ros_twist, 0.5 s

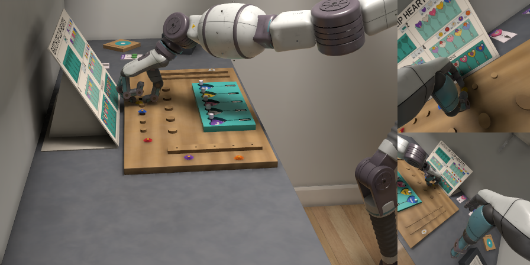R 537 -547 283, 0 0 -100, 100 0 0, 119, tips 21 -14 152, 30 130 154, 6 130 155. L 865 -277 21, 6 -2 -100, -92 38 -6, 6, tips 24 -37 134, 27 -74 136, 9 -54 85. Camera 1542 1374 696, -43 -81 -40, -88 47 0

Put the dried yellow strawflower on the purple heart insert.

right_twist: {linear: {x: 0.000, y: 0.000, z: 0.000}, angular: {x: 0.00, y: 0.00, z: 0.00}}
right_gripper: {position: 0.119}
right_thumb: {thumb_x: 0.000, thumb_y: 0.000, thumb_z: 0.000}
right_index: {index_x: 0.000, index_y: 0.000, index_z: 0.000}
right_middle: {middle_x: 0.000, middle_y: 0.000, middle_z: 0.000}
left_twist: {linear: {x: -0.030, y: 0.069, z: 0.054}, angular: {x: 0.00, y: 0.00, z: 0.07}}
left_gripper: {position: 0.000}
left_thumb: {thumb_x: 0.000, thumb_y: 0.000, thumb_z: 0.000}
left_index: {index_x: 0.000, index_y: 0.000, index_z: 0.000}
left_middle: {middle_x: 0.000, middle_y: -0.002, middle_z: -0.003}
